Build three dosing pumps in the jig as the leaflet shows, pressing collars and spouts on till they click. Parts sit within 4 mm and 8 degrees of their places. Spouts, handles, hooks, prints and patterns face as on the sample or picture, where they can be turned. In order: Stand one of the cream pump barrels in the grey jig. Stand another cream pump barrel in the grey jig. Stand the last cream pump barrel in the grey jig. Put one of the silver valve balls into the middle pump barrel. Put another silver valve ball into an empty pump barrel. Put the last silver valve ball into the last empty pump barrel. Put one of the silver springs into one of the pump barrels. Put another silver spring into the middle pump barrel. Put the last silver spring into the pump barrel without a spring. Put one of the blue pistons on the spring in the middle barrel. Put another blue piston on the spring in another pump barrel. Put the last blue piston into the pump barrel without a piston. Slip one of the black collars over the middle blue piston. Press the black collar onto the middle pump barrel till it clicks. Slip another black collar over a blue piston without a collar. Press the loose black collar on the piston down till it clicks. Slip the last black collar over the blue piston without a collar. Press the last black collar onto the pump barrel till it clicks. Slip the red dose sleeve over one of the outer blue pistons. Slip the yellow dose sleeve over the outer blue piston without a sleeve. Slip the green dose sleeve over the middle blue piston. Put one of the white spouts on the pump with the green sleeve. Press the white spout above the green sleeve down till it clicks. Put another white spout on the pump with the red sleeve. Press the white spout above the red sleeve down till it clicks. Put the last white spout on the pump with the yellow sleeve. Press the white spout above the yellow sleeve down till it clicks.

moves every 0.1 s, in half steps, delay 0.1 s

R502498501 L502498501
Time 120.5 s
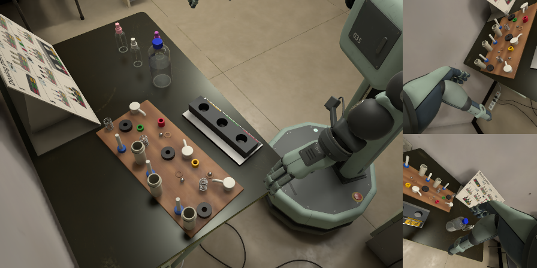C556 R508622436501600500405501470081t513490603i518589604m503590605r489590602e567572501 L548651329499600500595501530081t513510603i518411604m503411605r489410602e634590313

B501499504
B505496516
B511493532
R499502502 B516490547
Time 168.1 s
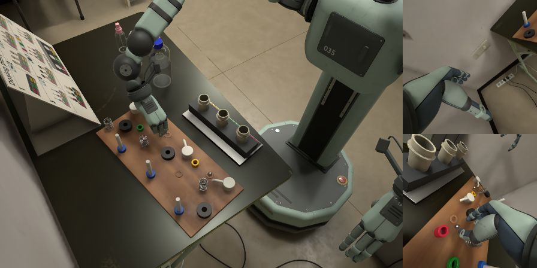C556 R472695388500600501562501422013t513521604i512557605m506537562r491534555e496612453 L577651300499600500573501568081t513510603i518411604m503411605r489410602e661590323

R504534501
R503528502
R502516501
hold
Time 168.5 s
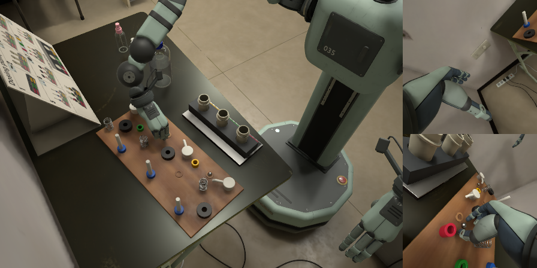C556 R473701388499600501562501422013t513521604i512557605m506537562r491534555e496616452 L577651300499600500573501568081t513510603i518411604m503411605r489410602e661590323

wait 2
Rt500502500i500497500
Rt500503500i500496500
Ri500495500
Rt500503500i501495500
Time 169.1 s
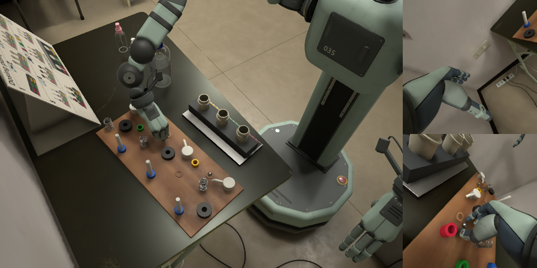C556 R472701388499600501562501422009t513524604i513554605m506537562r491534555e496616452 L577651300499600500573501568081t513510603i518411604m503411605r489410602e661590323

Ri501495500
Rt500503500i501495500
Ri500495500
Rt500503500i500495500
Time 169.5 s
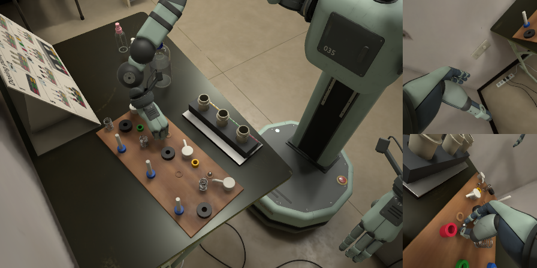C556 R472701388499600501562501422004t513526604i513549606m506537562r491534555e496616452 L577651300499600500573501568081t513510603i518411604m503411605r489410602e661590323

Rt500501500i500497499
Rm500500499r500500499
R502490501500502500500m500500498r500500498
R502476501500504500500t500502499i500499499
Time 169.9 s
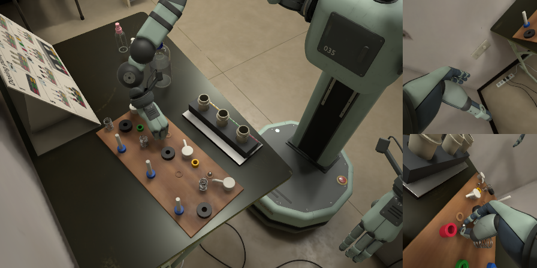C556 R472701388499600501562501421005t513525604i513548605m506537561r491534554e496615452 L577651300499600500573501568081t513510603i518411604m503411605r489410602e661590323

R505460504500510500500t500504499i500497499m500500498
R512450507500516500500
R523450516500520500500e503470548
R536462523500524500500e503478564
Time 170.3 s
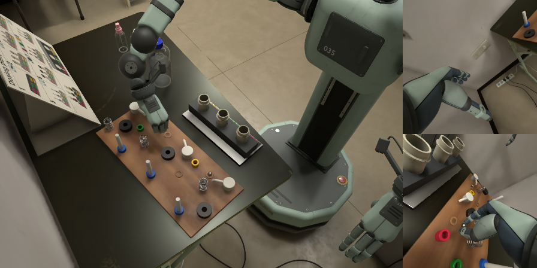C556 R474693389499600501555501416004t513526604i513548605m506537559r491534553e496610457 L577651300499600500573501568081t513510603i518411604m503411605r489410602e661590323

R548468533500528500500e506482576
R560466540500530500500e512484591
R568462546500532500500
R573462547500534500500
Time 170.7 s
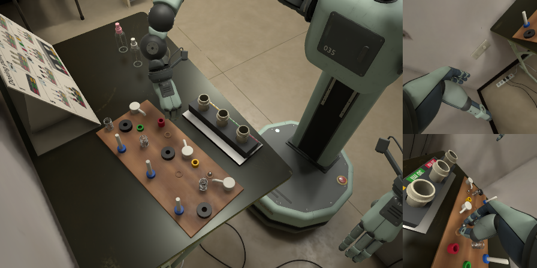C556 R486684397499600501533501405004t513526604i513548605m506537559r492534553e500606479 L577651300499600500573501568081t513510603i518411604m503411605r489410602e661590323

R571462546500534500500
R568464543498530499500
R557470537498526499500
R542480528500524500500
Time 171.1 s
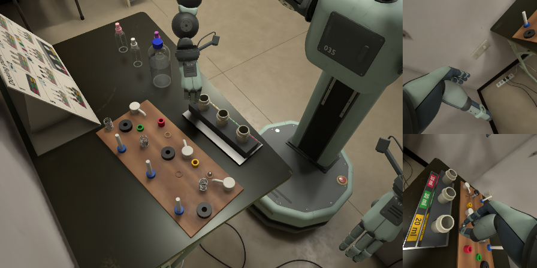C556 R500677405499600500510500400004t513526604i513548605m506537559r492534553e505608495 L577651300499600500573501568081t513510603i518411604m503411605r489410602e661590323

R528496519500520500500
R519512512501514498500
R512514507501510498500
R508508503
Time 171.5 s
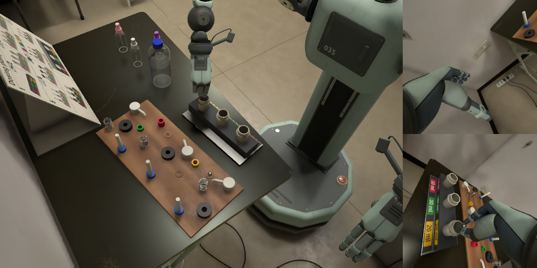C556 R504678408499600501499501400004t513526604i513548605m506537559r492534553e507610499 L577651300499600500573501568081t513510603i518411604m503411605r489410602e661590323

hold
hold
hold
R498506503
R495510503
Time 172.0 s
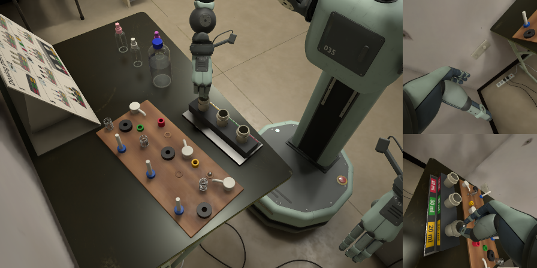C556 R505679408500600501497501400004t513526604i513548605m506537559r492534553e507611499 L577651300499600500573501568081t513510603i518411604m503411605r489410602e661590323

R498508503
hold
hold
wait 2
Rt500502500i500498500r500500499
